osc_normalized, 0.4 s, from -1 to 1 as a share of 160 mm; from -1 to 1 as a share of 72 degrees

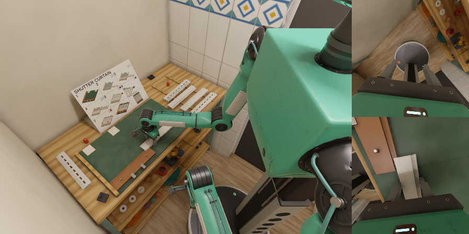R 526 -307 22, -1 0 -100, 77 -64 0, 49. L 303 81 167, 0 0 -100, 0 -100 0, 74. Base. Camera 377 347 980, 0 -66 -75, -100 0 0

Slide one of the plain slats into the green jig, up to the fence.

[0.083, 0.104, 0.000, 0.000, 0.000, 0.000, 0.29, 0.000, 0.000, 0.000, 0.000, 0.000, 0.000, -0.34, 0.000, 0.000, 0.000]
